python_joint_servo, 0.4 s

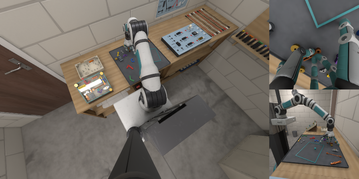R joints 17 66 60 0 53 -101, 720 -203 19, 1 0 -100, 12 99 0, 7, tips 0 -11 146, 99 -32 140, 5 9 145, -7 11 146, -100 -32 139. Torso joints 765. Base. Camera -8 157 825, 31 -19 -93, -51 -86 0
arm.servo_j([0.300, 1.152, 1.053, 0.003, 0.927, -1.755])
arm.gripper.move(0.007)
arm.move_thumb(0.000, -0.011, 0.146)
arm.move_index(0.099, -0.032, 0.140)
arm.move_middle(0.005, 0.009, 0.145)
arm.move_ring(-0.007, 0.011, 0.146)
arm.move_little(-0.100, -0.032, 0.139)
torso.move(0.765)
base.move(0.000, 0.000, 0.000)

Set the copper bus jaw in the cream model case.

arm.servo_j([0.292, 1.092, 1.089, 0.001, 0.957, -1.728])
arm.gripper.move(0.000)
arm.move_thumb(0.000, 0.005, 0.136)
arm.move_index(0.092, -0.030, 0.144)
arm.move_middle(-0.001, -0.002, 0.137)
arm.move_ring(-0.001, -0.002, 0.138)
arm.move_little(-0.091, -0.029, 0.144)
